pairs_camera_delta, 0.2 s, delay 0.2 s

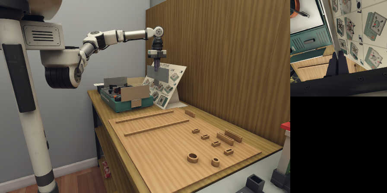R 75 -175 1013, 0 96 28, 88 -13 45, 2. Base. Camera 1217, 1 -96 -29

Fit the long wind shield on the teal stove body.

position x=-73 y=-14 z=+82 rotation rx=+0.0 ry=-1.1 rz=-0.3 grip=-2 | base forward=+0 left=+0 turn_left=+0.0
